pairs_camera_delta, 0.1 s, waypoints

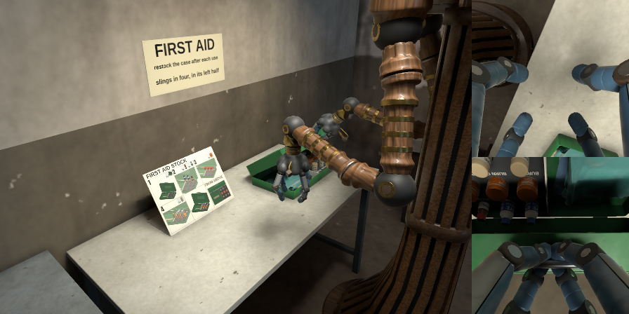R 429 -100 1759, -46 53 72, -89 -33 -32, 0, tips 0 -9 179, 9 1 179, 0 8 179, -10 -1 178. L 229 147 1298, 6 92 40, -88 23 -42, 80, tips 0 50 179, 50 0 179, 0 -50 179, -50 0 179. Base. Camera 1678, -5 -92 -40

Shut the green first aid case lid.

R: position x=+21 y=+35 z=-7 rotation rx=+0.3 ry=-0.1 rz=+0.1 thumb thumb_x=+0 thumb_y=+23 thumb_z=-16 index index_x=-34 index_y=+0 index_z=-25 middle middle_x=+0 middle_y=-34 middle_z=-26 ring ring_x=+32 ring_y=+1 ring_z=-24 | L: position x=+1 y=-1 z=+0 rotation rx=+0.2 ry=+0.5 rz=+0.5 grip=+1 thumb thumb_x=+0 thumb_y=+0 thumb_z=+0 index index_x=+0 index_y=+0 index_z=+0 middle middle_x=+0 middle_y=+0 middle_z=+0 ring ring_x=-1 ring_y=+0 ring_z=+0 | base forward=+0 left=-1 turn_left=+0.0
